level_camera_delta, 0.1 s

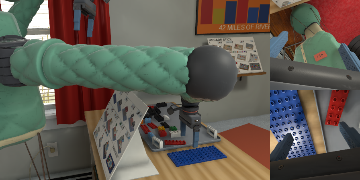R 226 487 959, 0 100 0, -27 0 96, 100. L -205 25 994, -9 97 -24, -21 -26 -94, 110. Base. Camera 1336, 0 27 96, 100 2 0

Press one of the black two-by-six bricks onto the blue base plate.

R481494561500499500500 L500500501 B500500500
